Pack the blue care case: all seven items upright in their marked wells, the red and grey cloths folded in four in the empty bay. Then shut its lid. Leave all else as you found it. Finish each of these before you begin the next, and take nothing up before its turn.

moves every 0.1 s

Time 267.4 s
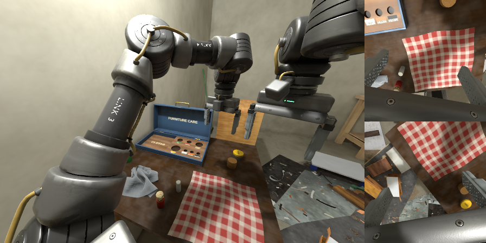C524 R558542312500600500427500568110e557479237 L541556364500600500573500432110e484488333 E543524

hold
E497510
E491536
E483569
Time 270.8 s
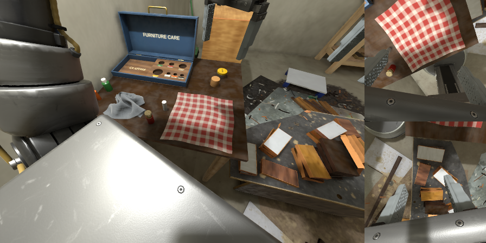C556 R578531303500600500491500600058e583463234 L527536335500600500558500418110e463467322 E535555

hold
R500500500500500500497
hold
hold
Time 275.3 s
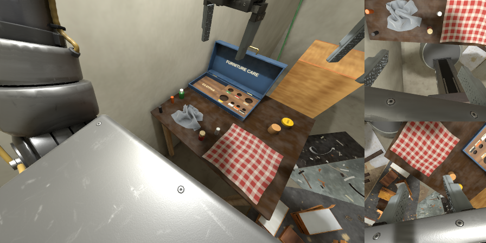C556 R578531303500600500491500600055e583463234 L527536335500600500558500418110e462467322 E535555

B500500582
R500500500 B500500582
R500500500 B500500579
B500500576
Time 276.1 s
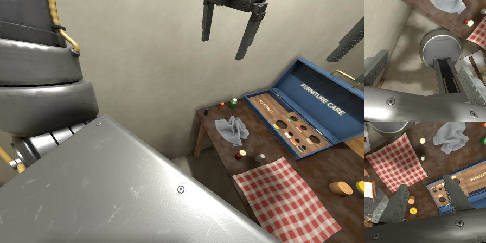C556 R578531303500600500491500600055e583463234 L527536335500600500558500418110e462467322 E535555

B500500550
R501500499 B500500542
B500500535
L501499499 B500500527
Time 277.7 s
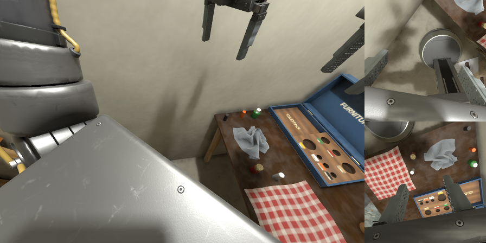C556 R578537302497600501499499600055e592466233 L527536335500600500558500418110e462467322 E535555

R502543492504514507500
R502547490504515508500
R502548490504516508500
R502548491504517508500
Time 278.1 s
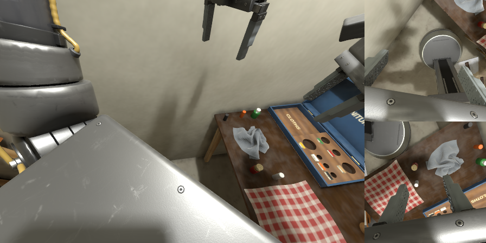C556 R579555298488599508519494598055e612477232 L527536335500600500558500418110e462467322 E535555

R502548491504516507500e536530497
R502547491503516507500e532529497
R502548491503516508500e531531498
R502547491504516508500e530533498
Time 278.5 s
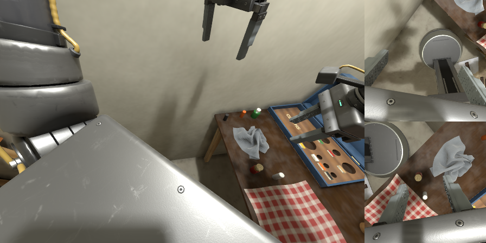C556 R580574295481597516541493591055e625489231 L527536335500600500558500418110e462467322 E535555

R503548491504516508500e528535498
R503548491504516508500
R503548491504516507500
R503548491504516507500
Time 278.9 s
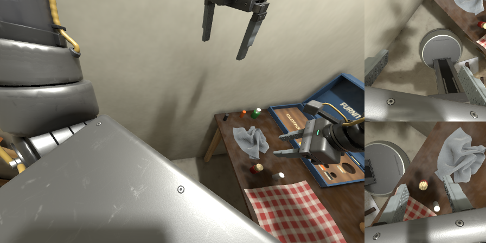C556 R581594291476593526561494579055e636503231 L527536335500600500558500418110e462467322 E535555

R502547491504516507500
R503547491504516508500e519543496
R503546491504516507500e518545495
R504540492503514506500e515542493
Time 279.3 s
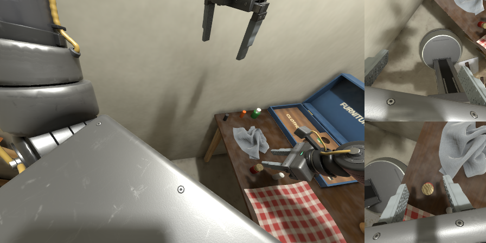C556 R582613288474589537577497563055e644521230 L527536335500600500558500418110e462467322 E535555

R503531494502511505500e512536492
R502522496502507504500e508526492
R501513498502504502500e505517494
R500506499501502501500
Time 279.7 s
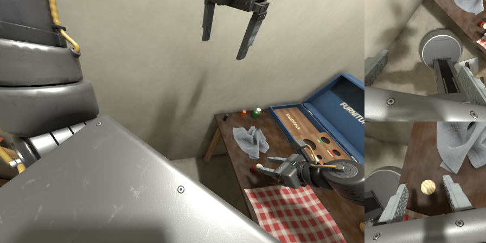C556 R583622286473587542584500554055e648532227 L527535335500600500558500418110e462467322 E535555

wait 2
R500500500
hold
R500501500
R500502500
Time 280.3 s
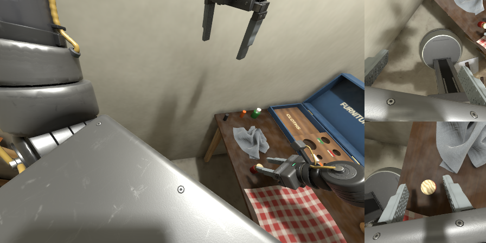C556 R583623286473587542585500553055e648533227 L527535335500600500558500418110e462466322 E535555

R500506500
R500510500
R500515500500500500497
R501519500
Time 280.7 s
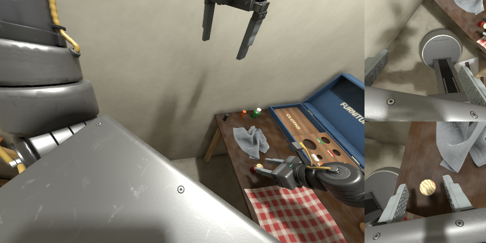C556 R583626286473587542585500553053e648536227 L527535335500600500558500418110e462466322 E535555

R501522500500500499497
R501523501
R500521501
R500518500
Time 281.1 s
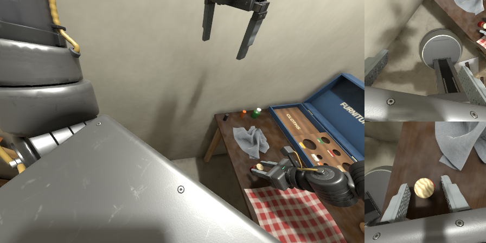C556 R583635286474587542585500553050e649544228 L527535335500600500558500418110e462466322 E535555

R500513500
R500509500
hold
hold
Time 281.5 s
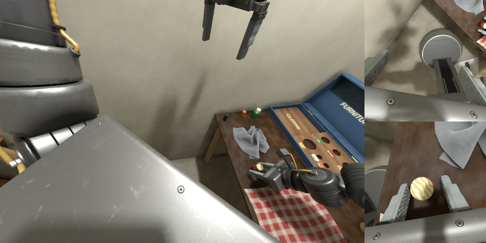C556 R583639286474587542585499553050e649548228 L527535335500600500558500418110e462466322 E535555

R500500500
hold
hold
R500500500500500500496
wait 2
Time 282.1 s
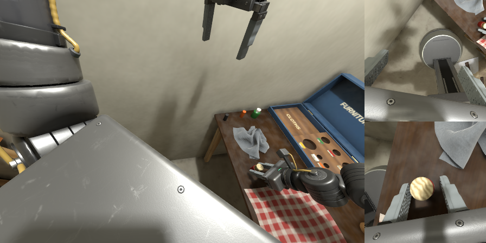C556 R583639286474587542585499553046e649548228 L527535335500600500558500418110e462466322 E535555

R500500500500500500496
hold
R500500499500500500496
hold
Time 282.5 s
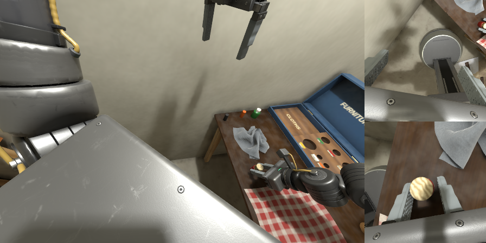C556 R583639286474587542585499553038e649548228 L527535335500600500558500418110e462466322 E535555

R499500500500500500496
hold
R500499500500500500496
hold
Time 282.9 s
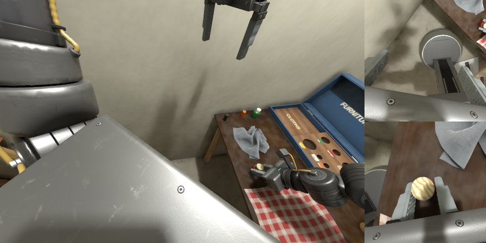C556 R583639286474587542585499553030e649548228 L527535335500600500558500418110e462466322 E535555

R500500500500500500496
hold
R500500500500500500496
R500500500500500500505
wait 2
R500497500
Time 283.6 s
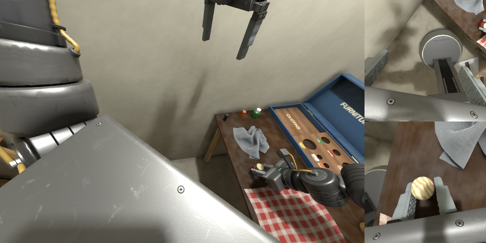C556 R583639286474587542585499553029e649548228 L527535335500600500558500418110e462466322 E535555

R500492500
R500483500
R500474500
R500464501
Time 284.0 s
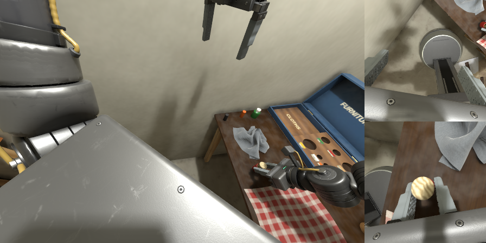C556 R583632286474587542585499553029e649543227 L527535335500600500558500418110e462466322 E535555

R503459501500501500500
R514463503500505500500
R526473505499510500500
R538486508500514500500
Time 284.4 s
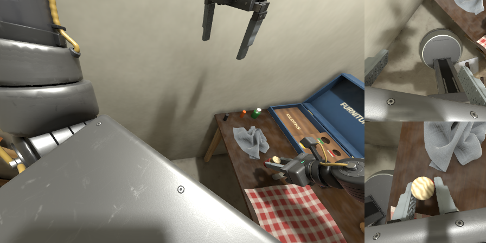C556 R590619288478587544589500546029e649532222 L527535335500600500558500418110e463467322 E535555

R546495509500517500500e504494477
R549500510500518500500e504499479
R549500510500518500500e503499482
R549500510500518500500e502501485
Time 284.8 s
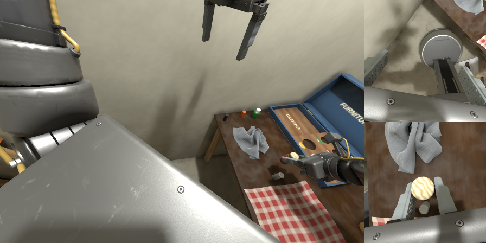C556 R609619292488587548597500523029e650531214 L527536335500600500558500418110e462467322 E535555

R550500509500518500500e501500488
R549500509500518500500
R549500509500518499500
R549500509500518499500
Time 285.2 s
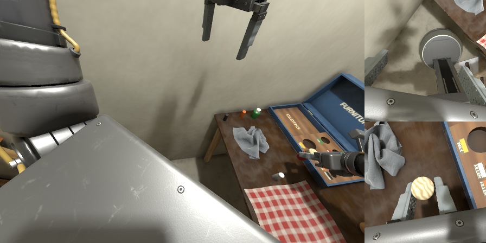C556 R629618295501587549600500499029e651531210 L527536335500600500558500418110e462467322 E535555

R549500509500519499500
R548500508500519500500e502509498
R549500508500518500500
R550500508500518500500
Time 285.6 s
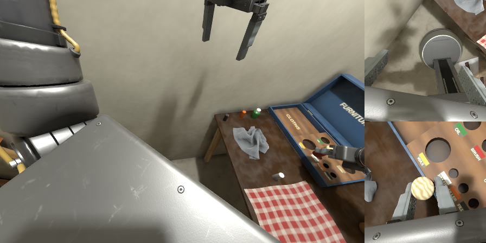C556 R648619299512587548596501474029e652534209 L527536335500600500558500418110e462467322 E535555

R549500509500518499500
R549500508500519499500
R548500508500518499500
R548499508500518500500
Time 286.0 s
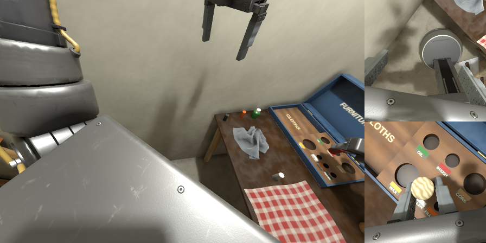C556 R668619302524587543587500451029e651535214 L527536335500600500558500418110e462467322 E535555

R547500508500518500500
R544505507500517499500
R536512506500514499500
R522520503500509499500
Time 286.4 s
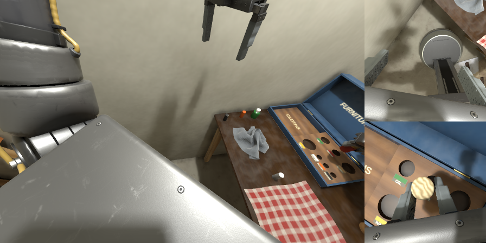C556 R684622304532587537575500433029e650538222 L527536335500600500558500418110e462467322 E535555

R510524501
R502520500e499508505
R500514500
hold
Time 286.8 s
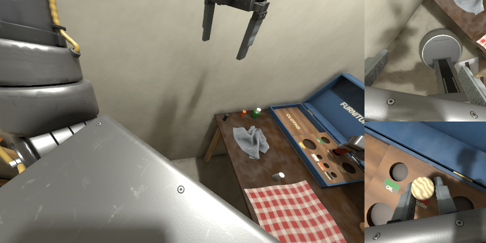C556 R685629304534587536574500432029e649541225 L527535335500600500558500418110e462466322 E535555

hold
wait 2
R500501499
R500502499
R499503499
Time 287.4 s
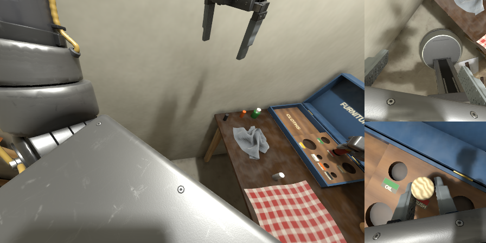C556 R685630304534587536574500432029e650542225 L527535335500600500558500418110e462466322 E535555

R499503499
R500504500
R500504500
R500505500
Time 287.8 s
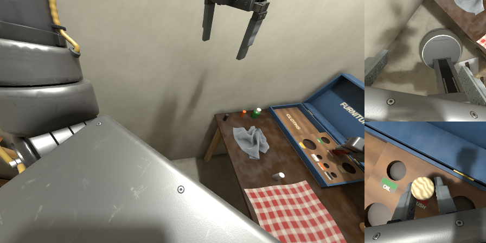C556 R685631304534587536574500432029e650543225 L527535335500600500558500418110e462467322 E535555

R500505500
R500505500
R500505500
R500505500
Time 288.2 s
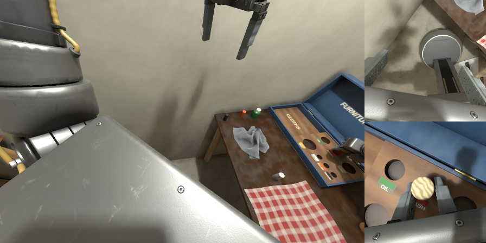C556 R685633304534587536574500432029e650544225 L527535335500600500558500418110e462467322 E535555

R499504500
R499503500
R500502500
hold
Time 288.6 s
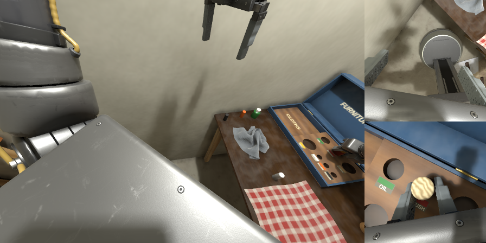C556 R685634304534587536574500432029e650545225 L527535335500600500558500418110e462467322 E535555

hold
hold
R500502500500500500515
hold
hold
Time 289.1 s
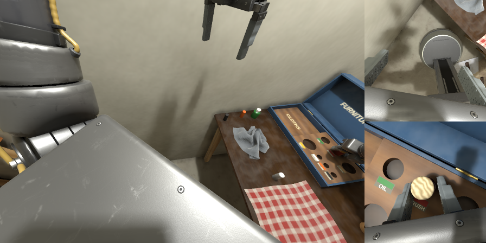C556 R685635304534587536574500432043e650545225 L527535335500600500558500418110e462467322 E535555

hold
hold
hold
hold
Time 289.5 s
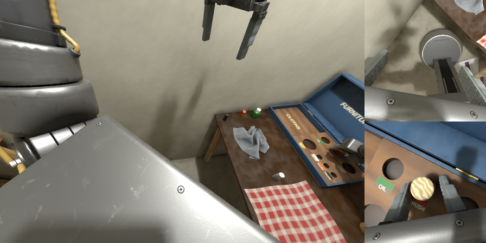C556 R685635304534587536574500432044e650545225 L527535335500600500558500418110e462467322 E535555

R500496500
R500491500
R500483500
R499475500
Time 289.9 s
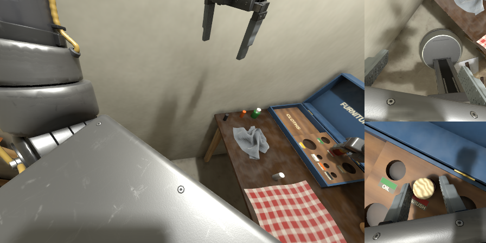C556 R685630304534587536574500432044e650543225 L527535335500600500558500418110e462466322 E535555

R497465502
R492462506500498501503
R481472516500495501500
R469486525500492500500
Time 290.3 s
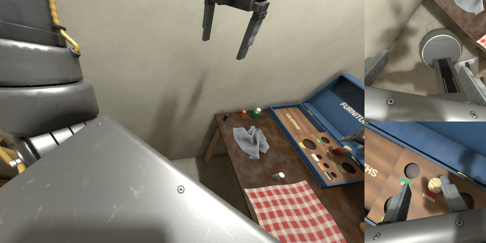C556 R680618308532587538576501436047e649536224 L527535335500600500558500418110e462467322 E535555

R463497531500490500500e493494522
R462501531500490500500
R462501531500490500500
R462501530500491500503
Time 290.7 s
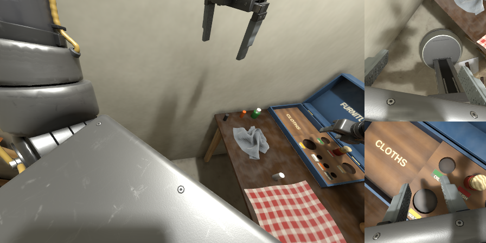C556 R665618320526587542584500446050e646535232 L527536335500600500558500418110e462467322 E535555

R462501530500491500500
R462501531500490500500
R462500531501490500500
R462501531501490500503e486498527
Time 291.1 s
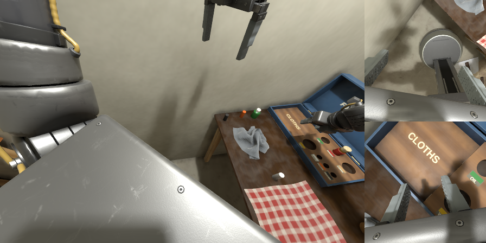C556 R650619332521587545591500458053e642536243 L527536335500600500558500418110e462467322 E535555

R462501530500490500500e485500527
R463500530500491500500e484500526
R462501530500491500500e483502526
R462501530500490500503e481500527
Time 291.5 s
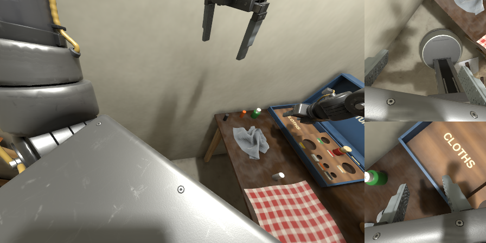C556 R635619344515587547595500470056e636536254 L527536335500600500558500418110e462467322 E535555

R462501530500490500500
R462500530500490500500
R462500530501491500500
R463500529501491500500
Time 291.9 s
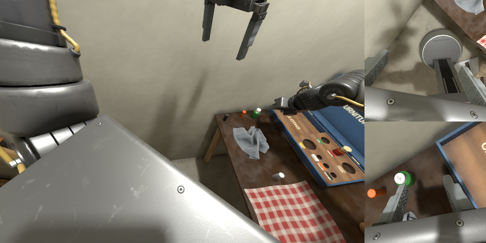C556 R620619356508587549599500483056e627537264 L527536335500600500558500418110e462467322 E535555

R468501526500492500500
R474500521500493500503
R483500513
R490500507501497500500
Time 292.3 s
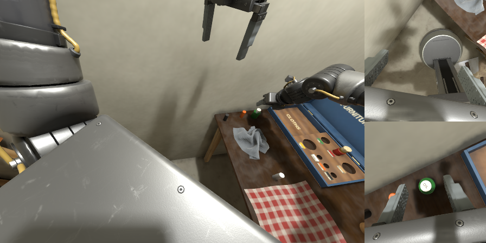C556 R611620364504587550600500491059e620538272 L527536335500600500558500418110e463467322 E535555

R496500503
hold
hold
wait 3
R500501500
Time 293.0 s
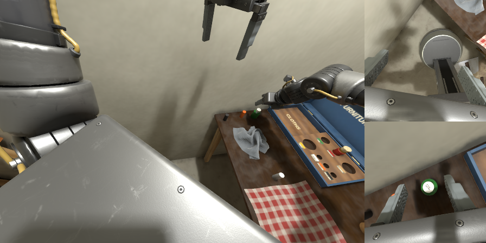C556 R610620364504586550600500492059e619538272 L527536335500600500558500418110e462467322 E535555

R500504500
R500508500
R500511500499500500497
R500515500
